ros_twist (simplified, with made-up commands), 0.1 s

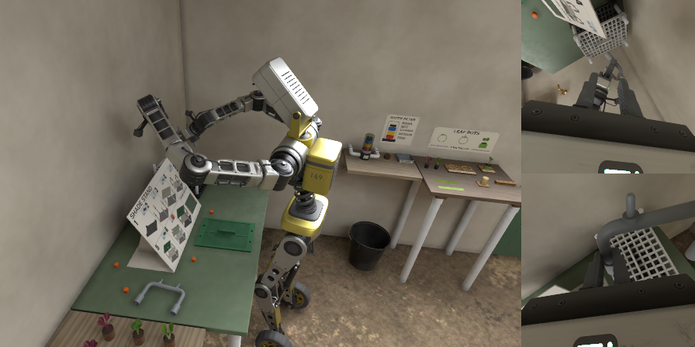R 629 -23 278, 70 10 -70, -6 -98 -19, 14. L 555 190 452, 25 -58 -77, 85 -24 46, 32. Base. Camera -225 1187 1073, 28 -79 -55, -93 -37 6

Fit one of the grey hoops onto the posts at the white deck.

right_twist: {linear: {x: 0.203, y: 0.111, z: -0.033}, angular: {x: -0.27, y: -0.57, z: 0.22}}
right_gripper: {position: 0.001}
left_twist: {linear: {x: 0.000, y: 0.000, z: 0.000}, angular: {x: 0.00, y: 0.00, z: 0.00}}
left_gripper: {position: 0.032}
cmd_vel: {linear: {x: 0.000, y: 0.000}, angular: {z: 0.00}}
